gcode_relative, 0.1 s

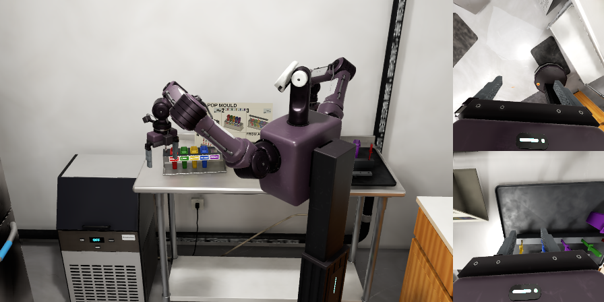R 392 -587 187, 1 1 -100, -70 -72 -2, 52. L 425 344 299, 2 4 -100, -2 -100 -4, 110. Base. Camera -842 1287 1067, 63 -65 -42, -71 -70 0

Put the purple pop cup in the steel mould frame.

T1 G91 G1 X0.6 Y-8.3 Z8.3 A0.8 B-2.2 C-0.1 S51.7
T2 G91 G1 X-7.1 Y-11.5 Z4.2 A0.6 B-0.1 C-0.2 S110.0
M100 (base) -11.2 -21.3 -3.2
